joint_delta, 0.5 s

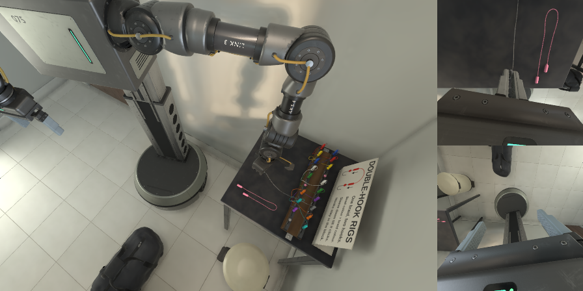R joints 114 4 -92 136 -72 16 -135, 313 -47 1188, 0 0 -100, 0 -100 0, 110. L joints 17 93 -89 102 -18 -8 -28, 143 626 860, 0 0 -100, 86 -51 0, 8. Torso joints 892. Base. Camera 524 557 1689, -47 -15 -87, -25 97 -3

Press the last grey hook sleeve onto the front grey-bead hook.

R500500500499500500499500 L496508497587622219475497 B500500500
